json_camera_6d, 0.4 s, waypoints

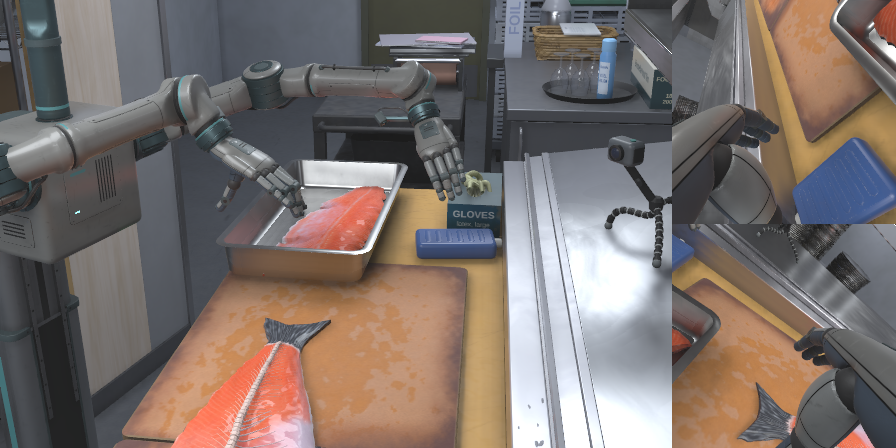R -126 -23 1439, 7 93 36, 95 4 -30, 93, tips 15 -27 114, 21 120 108, 4 121 112, -12 122 109, -29 116 87. L 210 -74 1712, 33 88 36, -3 -37 93, 93, tips 15 17 118, 21 -111 115, 4 -113 119, -13 -113 115, -28 -109 93. Camera 1626, -2 -93 -37
{"right": {"position": [-0.126, -0.023, 1.439], "rotation": [0.298, -0.363, 0.883, 0.952, 0.044, -0.304], "gripper": 0.093, "thumb": [0.015, -0.027, 0.114], "index": [0.021, 0.120, 0.108], "middle": [0.004, 0.121, 0.112], "ring": [-0.012, 0.122, 0.109], "little": [-0.029, 0.116, 0.087]}, "left": {"position": [0.210, -0.074, 1.712], "rotation": [-0.944, 0.317, 0.093, -0.031, -0.366, 0.930], "gripper": 0.093, "thumb": [0.015, 0.017, 0.118], "index": [0.021, -0.111, 0.115], "middle": [0.004, -0.113, 0.119], "ring": [-0.013, -0.113, 0.115], "little": [-0.028, -0.109, 0.093]}}

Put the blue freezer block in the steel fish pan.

{"right": {"position": [-0.126, -0.022, 1.437], "rotation": [0.299, -0.362, 0.883, 0.952, 0.045, -0.303], "gripper": 0.093, "thumb": [0.015, -0.028, 0.113], "index": [0.021, 0.120, 0.108], "middle": [0.004, 0.121, 0.113], "ring": [-0.012, 0.122, 0.109], "little": [-0.029, 0.116, 0.087]}, "left": {"position": [0.230, -0.036, 1.722], "rotation": [-0.944, 0.312, 0.111, -0.014, -0.372, 0.928], "gripper": 0.093, "thumb": [0.016, 0.018, 0.118], "index": [0.021, -0.112, 0.115], "middle": [0.004, -0.113, 0.119], "ring": [-0.013, -0.113, 0.115], "little": [-0.028, -0.109, 0.093]}}
